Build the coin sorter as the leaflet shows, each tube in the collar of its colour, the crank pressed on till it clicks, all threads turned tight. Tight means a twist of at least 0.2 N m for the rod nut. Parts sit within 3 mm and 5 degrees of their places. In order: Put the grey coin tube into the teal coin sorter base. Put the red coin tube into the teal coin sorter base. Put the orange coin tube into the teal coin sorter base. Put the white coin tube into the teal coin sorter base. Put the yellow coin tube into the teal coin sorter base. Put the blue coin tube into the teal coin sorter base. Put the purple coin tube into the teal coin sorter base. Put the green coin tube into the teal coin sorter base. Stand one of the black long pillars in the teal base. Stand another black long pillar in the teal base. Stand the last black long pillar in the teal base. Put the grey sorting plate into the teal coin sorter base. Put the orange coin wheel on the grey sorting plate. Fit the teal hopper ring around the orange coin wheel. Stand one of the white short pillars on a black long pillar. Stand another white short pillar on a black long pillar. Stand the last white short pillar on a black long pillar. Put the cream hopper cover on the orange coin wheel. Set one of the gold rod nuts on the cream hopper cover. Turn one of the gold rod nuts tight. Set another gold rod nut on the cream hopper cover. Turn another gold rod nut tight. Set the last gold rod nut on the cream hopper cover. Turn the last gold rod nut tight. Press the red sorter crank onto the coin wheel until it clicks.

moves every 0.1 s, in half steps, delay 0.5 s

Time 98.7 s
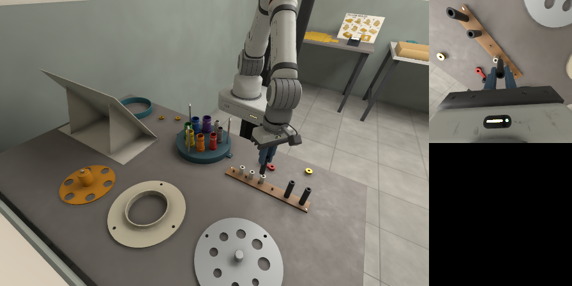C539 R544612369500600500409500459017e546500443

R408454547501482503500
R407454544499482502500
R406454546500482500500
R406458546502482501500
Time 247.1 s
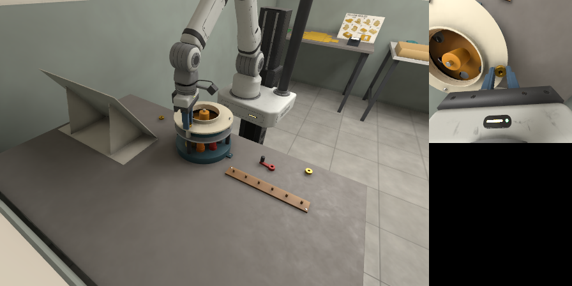C539 R482604400500600500466500406024e521491465

R499500497499616502500
R499500497499616502500
R498500499500616500500
R498500499500616500500
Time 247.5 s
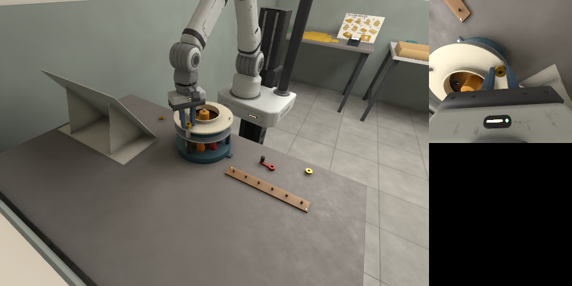C539 R482604400500600500408500462024e521491465

R498500499499616502500
R498500499499614502500
R498500499500614500500
R498500499500616500500
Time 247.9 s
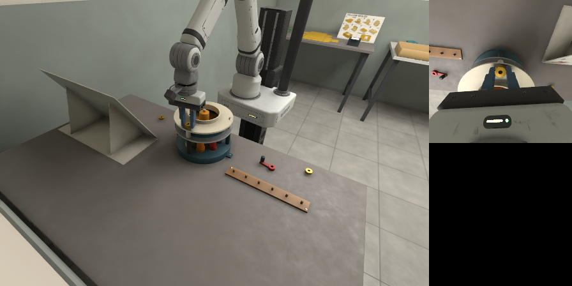C539 R482604400500600500406500534024e521491465

R498500499500616500500
R498500499500616500500
R498500499500616500500
R498500499500616500500
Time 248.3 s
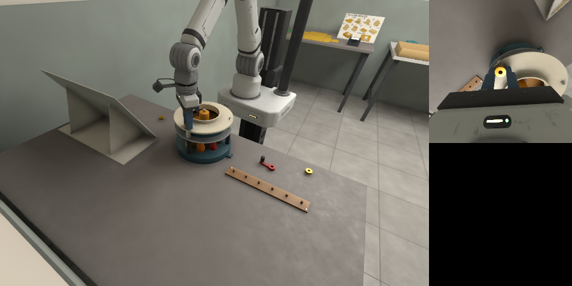C539 R482605400500600499471501596024e521491465

R500500500500614500500
R500500500500614500500
R500500500500616500500
R500500500500608500500
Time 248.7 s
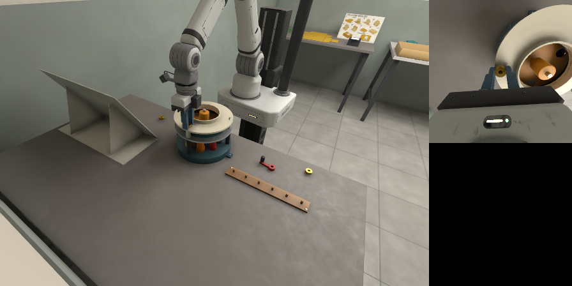C539 R482605400500600499552501585024e521491465

R500500500500570500500
hold
hold
hold
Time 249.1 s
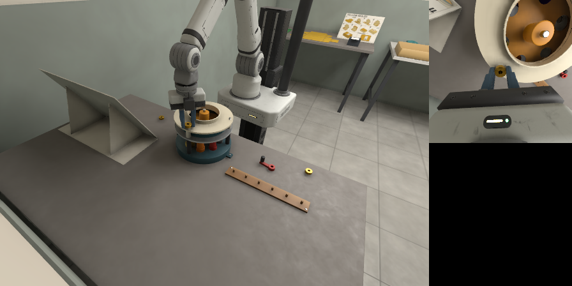C539 R482605399500600499598500519024e521491465

R500500500500454500510
R500500500500408500500
R500500500500386500500
R500498500500384500500
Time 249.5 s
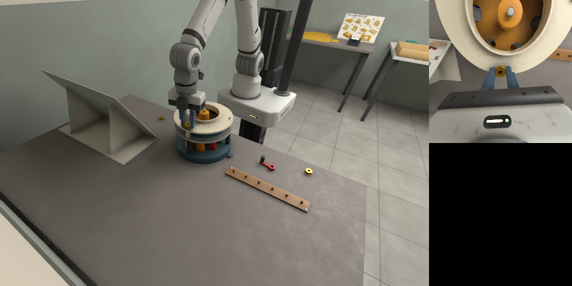C539 R482605399500600499595500468024e521491465

R500498500500384500500
R500500500500384500500
R500500500500384500500
R499500502500386500500
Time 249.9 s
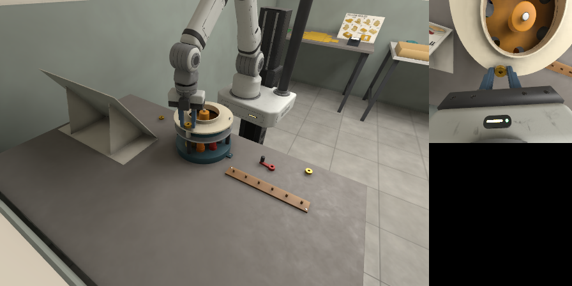C539 R482605399500600499600500499034e521491465

R499500502500386500500
R500500500500384500500
R500500500500384500500
R502498501500384500500
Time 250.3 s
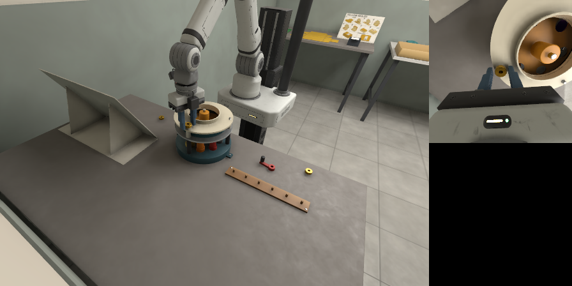C539 R482605399500600499568501574034e521491465

R502498501500386500500
R500500500500386500500
R500500500502384501500
R500500500502384501500
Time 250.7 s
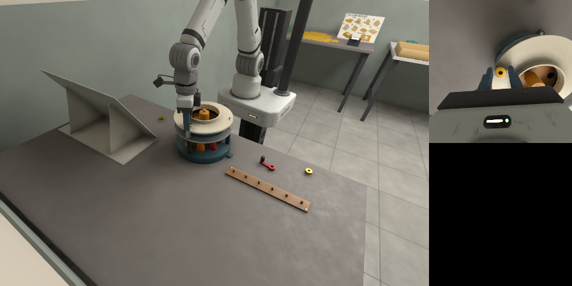C539 R482605399500600499491501600034e521491465

R500500500500384500500
R500500500500386500500
R500500500500386500500
R500498500500384500500
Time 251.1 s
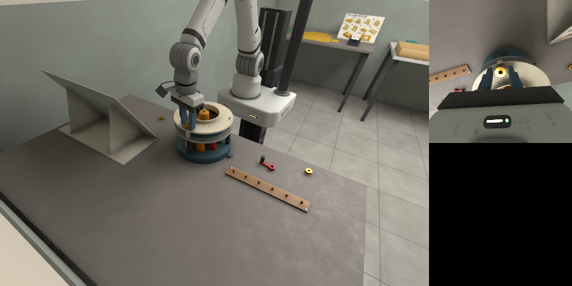C539 R482605399500600499420501560034e521491465

R500500500500384500500
R500500500500386500500
R502500501500386500500
R500498500500384500500
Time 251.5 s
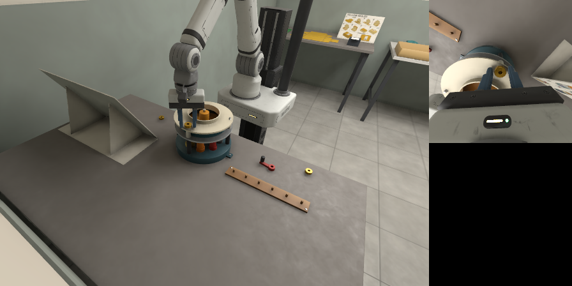C539 R482605399500600500402500481034e521491465

R500498500500384500500
R500500500500384500500
R500500500500384500500
R499500502500400500466
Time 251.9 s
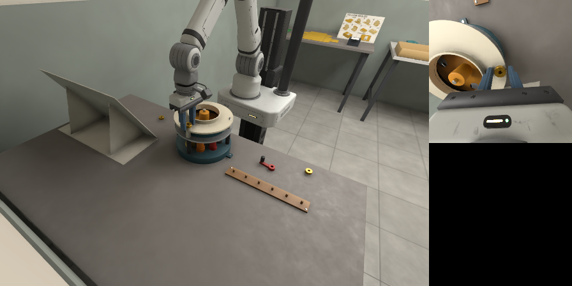C539 R482605399500600500448499415034e521491465

R500500500500478500500
R500500500500562500500
R500500500500606500500
R500500500500616500500
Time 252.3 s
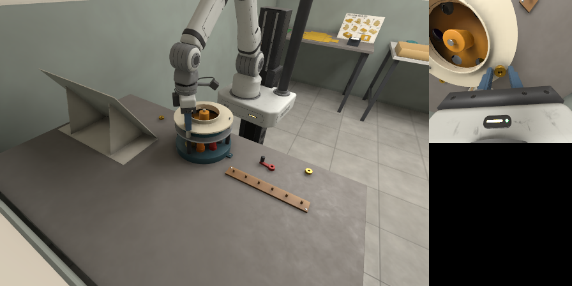C539 R482605399500600499529500404034e521491465

R500500500500616500500
R500500500500616500500
R501500498500616500500
R501500498500616500500
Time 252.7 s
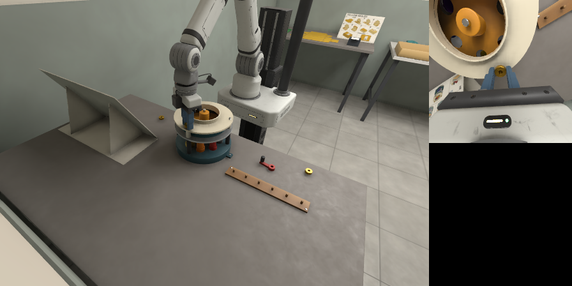C539 R482605399500600500547500412025e521491465

R501500498500616500500
R501500498500616500500
R501500498500616500500
R501500498500614500500
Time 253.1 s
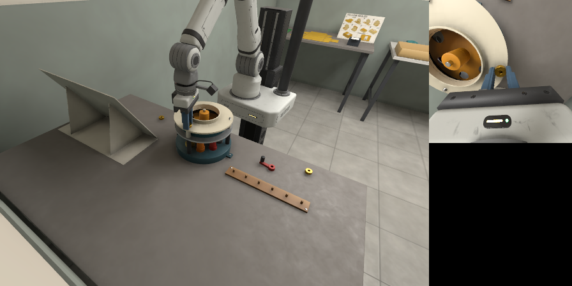C539 R482605400500600500466500406024e521491465

R499500497500614500500
R499500497500616500500
R499500497500616500500
R499500497500616500500
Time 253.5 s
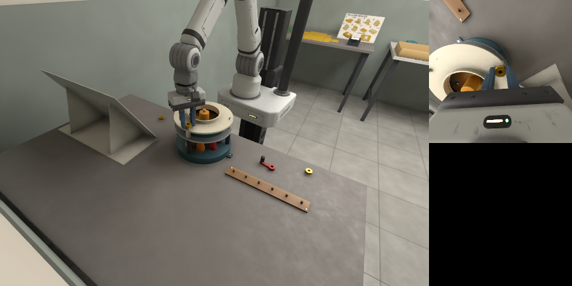C539 R482605400500600500407500462024e521491465

R498500499500616500500
R498500499500616500500
R498500499500614500500
R498500499500614500500
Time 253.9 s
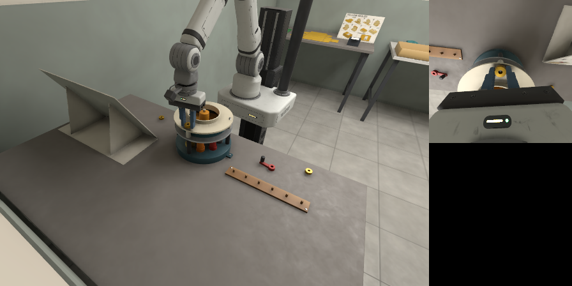C539 R482605400500600499406500533024e521491465

R498500499500616500500
R498500499500616500500
R498500499500616500500
R497500501500616500500
